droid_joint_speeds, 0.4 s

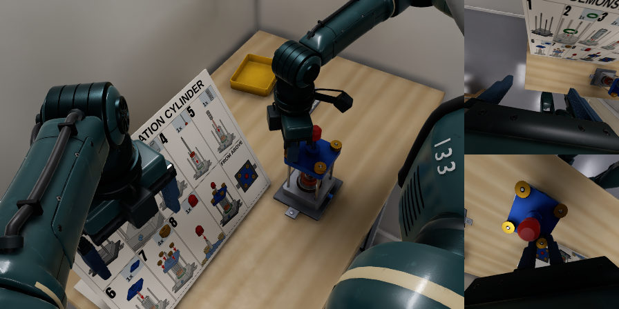R joints 85 33 -97 112 83 -83 -146, 391 -91 149, 0 0 -100, -72 70 0, 22. L joints -32 128 40 117 119 -77 47, 384 262 316, 0 0 -100, 0 -100 0, 110. Torso joints 494. Base. Camera 88 381 794, 46 -47 -76, -76 -64 -6

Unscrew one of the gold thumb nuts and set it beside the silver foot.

[0.01, 0.00, 0.00, 0.01, 0.00, 0.01, -0.57, 1.00, 0.00, 0.00, 0.00, 0.00, 0.00, 0.00, 0.00, 0.00, 0.000, 0.000, 0.000, 0.000]
